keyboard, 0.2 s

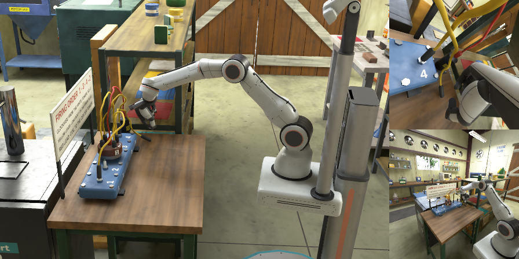R -210 912 1962, 25 96 13, -55 3 83, 16, tips 24 40 155, 24 93 157, 9 62 106, -14 57 94, -30 55 85. Base. Camera 1007, 1 43 90, 100 -2 0

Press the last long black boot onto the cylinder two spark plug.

> a7 f11 w10 i1 e1 l1 x1
